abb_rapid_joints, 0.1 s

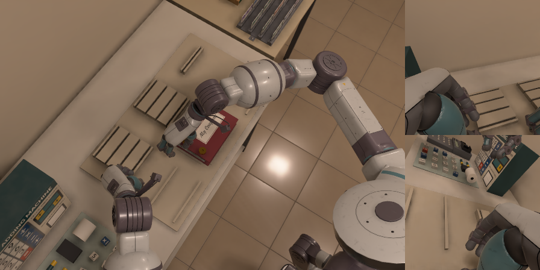R joints 120 34 -75 101 88 -65 -1, 740 51 71, -1 -1 -100, 38 93 -1, 33, tips 27 33 153, 33 86 155, 9 86 154. L joints 119 66 -60 112 83 -75 65, 738 261 208, -2 -46 -89, -99 -14 9, 17, tips 21 -39 153, 30 -76 155, 6 -76 155. Torso joints 281. Base. Camera 413 493 1386, 20 -37 -91, -76 -64 9
T_ROB_R: MoveAbsJ [120.2,33.6,-75.5,101.4,88.0,-65.4,-0.8], vmax, fine, tool0;
T_ROB_R: g_MoveTo 33.1;
T_ROB_R: Set_thumb [26.6,32.6,152.9];
T_ROB_R: Set_index [33.4,86.4,154.9];
T_ROB_R: Set_middle [9.3,85.8,154.2];
T_ROB_L: MoveAbsJ [119.0,65.9,-59.7,112.3,82.8,-75.3,64.5], vmax, fine, tool0;
T_ROB_L: g_MoveTo 16.6;
T_ROB_L: Set_thumb [21.0,-39.2,153.2];
T_ROB_L: Set_index [29.8,-76.1,154.6];
T_ROB_L: Set_middle [5.6,-76.3,154.6];
Set_torso [281.1];
Set_base [0.0,0.0,0.0];

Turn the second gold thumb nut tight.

T_ROB_R: MoveAbsJ [120.1,32.8,-75.3,99.6,88.3,-65.3,-2.1], vmax, fine, tool0;
T_ROB_R: g_MoveTo 29.1;
T_ROB_R: Set_thumb [20.1,36.1,151.9];
T_ROB_R: Set_index [33.3,86.5,154.9];
T_ROB_R: Set_middle [9.3,85.5,154.2];
T_ROB_L: MoveAbsJ [119.0,65.9,-59.7,112.2,82.8,-75.3,64.5], vmax, fine, tool0;
T_ROB_L: g_MoveTo 16.5;
T_ROB_L: Set_thumb [21.1,-38.8,153.0];
T_ROB_L: Set_middle [5.6,-75.9,154.6];
Set_base [0.2,-0.2,0.0];
